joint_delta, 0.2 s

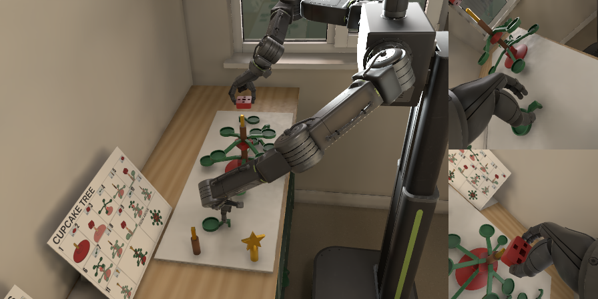R joints 95 27 -104 114 52 -75 92, 500 -23 310, -1 1 -100, 100 6 -1, 46, tips 13 10 105, 20 68 105, 5 69 105, -8 35 47, -18 35 43. L joints 64 44 -104 52 141 -54 -107, 515 301 71, 1 0 -100, -5 100 0, 36, tips 13 -15 104, 20 -63 105, 5 -64 105, -8 -33 55, -18 -33 50. Torso joints 913. Base. Camera 249 1221 991, 22 -79 -57, -97 -21 -8

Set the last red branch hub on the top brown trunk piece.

R525432450457508506579485t501517498i499491499m500493498r500500500l500500500 L501500499503498503503501t500500500i500500500m500500500r500500500l501500499 B500500500
